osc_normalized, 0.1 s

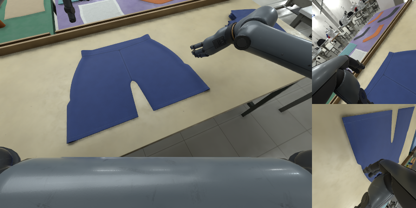R 623 -233 111, 83 -6 -56, -27 83 -49, 96, tips 17 -13 122, 29 106 123, 6 107 125, -18 107 121. L 560 235 301, 0 0 -100, -100 0 0, 96, tips 17 13 122, 29 -106 123, 6 -107 125, -18 -107 121. Base. Head 0 62. Camera 115 0 512, 47 0 -88, 0 -100 0

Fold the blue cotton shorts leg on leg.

[-0.089, 0.007, -0.022, 0.048, 0.182, -0.064, -1.00, 0.000, 0.000, 0.000, 0.000, 0.000, 0.000, 0.000, 0.000, 0.000, 0.000, 0.000, 0.000, 0.000, 0.000, 0.000, 0.000, 0.000, 0.000, -1.00, 0.000, 0.000, 0.000, 0.000, 0.000, 0.000, 0.000, 0.000, 0.000, 0.000, 0.000, 0.000, 0.000, 0.000, 0.000, 0.000, 0.000]
